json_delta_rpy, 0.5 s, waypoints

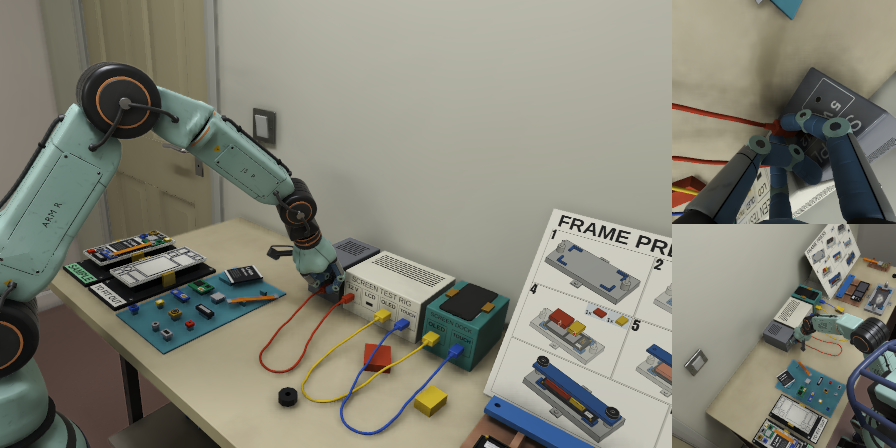R 556 -99 49, 43 3 -90, 90 7 43, 20, tips 0 28 100, 13 -3 140, -12 -3 140. Base. Camera -98 -731 565, 68 64 -37, 70 -71 6

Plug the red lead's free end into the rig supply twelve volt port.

{"arm": {"position": {"x": 6.2, "y": 1.1, "z": -1.2}, "rotation": {"roll": 0.0, "pitch": -0.2, "yaw": -0.1}, "grip": 0.03, "thumb": {"thumb_x": 0.0, "thumb_y": 0.1, "thumb_z": 0.4}, "index": {"index_x": -13.4, "index_y": 3.8, "index_z": -4.4}, "middle": {"middle_x": 12.8, "middle_y": 4.7, "middle_z": -3.9}}}
